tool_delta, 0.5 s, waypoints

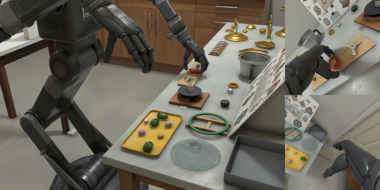R -43 264 695, 0 100 0, 90 0 -44, 96, tips 15 -12 123, 21 106 124, 4 106 125, -13 107 122, -28 104 102. L 230 558 1347, 0 100 0, -86 0 51, 64, tips 15 -7 124, 24 -86 125, 6 -86 125, -10 -40 66, -22 -39 60. Base. Camera 584, -1 46 89, 100 3 0

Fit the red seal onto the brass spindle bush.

R500500500 L500500501500500500474t500486500i500513500m500513500r500500500l500500500 B500500500
